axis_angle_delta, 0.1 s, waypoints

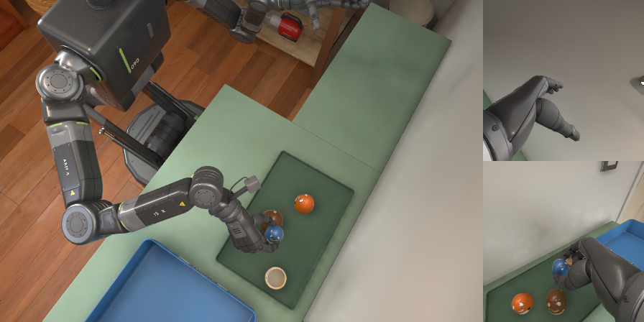R 647 -265 178, 51 40 -76, 61 -79 -1, 19, tips 17 23 124, 17 69 125, 6 45 63, -10 42 56, -22 42 51. L 543 210 409, 79 -59 17, -53 -80 -29, 96, tips 15 12 123, 21 -106 124, 4 -106 125, -13 -107 122, -28 -104 102. Base. Camera 620 -380 986, -16 28 -95, 87 49 0

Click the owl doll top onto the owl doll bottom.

right position: 3.5 -9.3 -1.3; rotation: -0.31 0.09 -0.95 0.5; gripper: 0.4; thumb: 0.1 2.3 -0.6; index: 0.2 -2.3 -0.7; middle: 0.0 0.0 0.0; ring: 0.0 0.0 0.0; little: 0.1 0.0 0.1
left position: 0.0 0.0 0.0; rotation: -0.14 -0.10 -0.99 0.8
base: 0.0 0.0 0.0
